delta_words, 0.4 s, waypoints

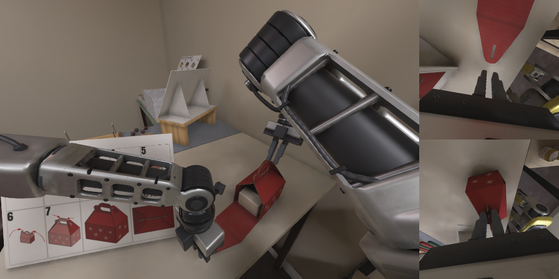R 213 286 382, -30 92 -27, 66 -1 -75, 12. L -25 398 173, 0 100 0, 66 0 -75, 12. Base. Head -22 29. Camera 447, 0 48 88, 100 0 0

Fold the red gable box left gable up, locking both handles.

R right 0 tipaway 0 L left 2 down 30 away 1 B500500500
